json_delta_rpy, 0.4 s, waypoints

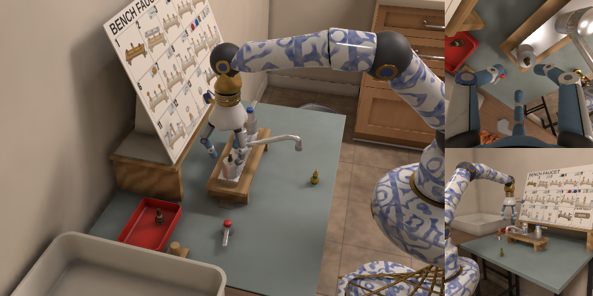R 608 78 169, -1 2 -100, -97 -23 1, 59, tips 0 -37 147, 32 19 147, -32 19 147. Base. Camera 463 954 871, 14 -78 -61, -99 -17 -2

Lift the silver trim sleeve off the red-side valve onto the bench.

{"arm": {"position": {"x": 1.5, "y": -25.7, "z": -53.8}, "rotation": {"roll": -0.2, "pitch": -0.4, "yaw": -1.8}, "thumb": {"thumb_x": 0.0, "thumb_y": -0.1, "thumb_z": 0.0}, "index": {"index_x": -0.1, "index_y": 0.0, "index_z": -0.1}, "middle": {"middle_x": 0.0, "middle_y": -0.5, "middle_z": -0.1}}, "base": {"forward": 0.1, "left": 0.1, "turn_left": 0.0}}
